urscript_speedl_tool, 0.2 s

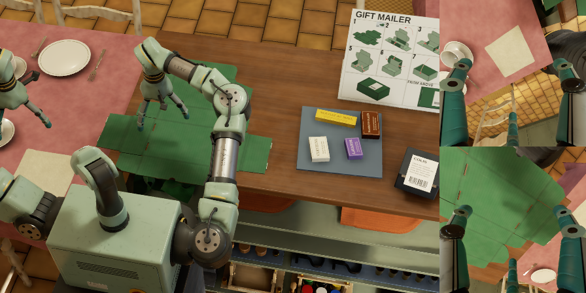R -216 1407 1232, 0 100 0, -98 1 21, 142, tips 0 -82 147, 71 41 147, -71 41 147. L -614 1367 1173, 0 100 0, 98 -1 -21, 142, tips 0 82 147, 71 -41 147, -71 -41 147. Base. Camera 1555, -2 79 61, 100 3 0

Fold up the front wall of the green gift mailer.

speedl(in_tool([0.001, -0.012, -0.001, 0.00, 0.00, 0.00]), a=5) # right
rq_move(0) # right
set_thumb([0.000, 0.000, 0.000]) # right
set_index([0.000, 0.000, 0.000]) # right
set_middle([0.000, 0.000, 0.000]) # right
speedl(in_tool([-0.002, 0.013, -0.006, 0.01, 0.00, 0.00]), a=5) # left
rq_move(0) # left
set_thumb([0.000, 0.000, 0.000]) # left
set_index([0.000, 0.000, 0.000]) # left
set_middle([0.000, 0.000, 0.000]) # left
set_base([-0.001, -0.004, -0.01])
